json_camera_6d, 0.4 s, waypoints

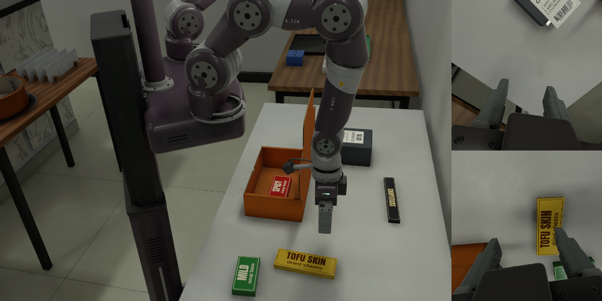R 241 160 1093, 9 84 54, -17 55 -82, 78. L 379 -293 1515, 9 84 54, -97 20 -16, 51. Base. Camera 1666, -8 -84 -53
{"right": {"position": [0.241, 0.160, 1.093], "rotation": [0.981, 0.022, -0.194, -0.174, 0.546, -0.820], "gripper": 0.078}, "left": {"position": [0.379, -0.293, 1.515], "rotation": [0.246, 0.504, -0.828, -0.965, 0.203, -0.164], "gripper": 0.051}, "base": [0.000, 0.000, 0.000]}

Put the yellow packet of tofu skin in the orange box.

{"right": {"position": [0.195, 0.243, 1.098], "rotation": [0.942, 0.103, -0.321, -0.325, 0.525, -0.786], "gripper": 0.078}, "left": {"position": [0.379, -0.293, 1.515], "rotation": [0.247, 0.504, -0.828, -0.965, 0.203, -0.164], "gripper": 0.051}, "base": [0.000, 0.000, 0.000]}
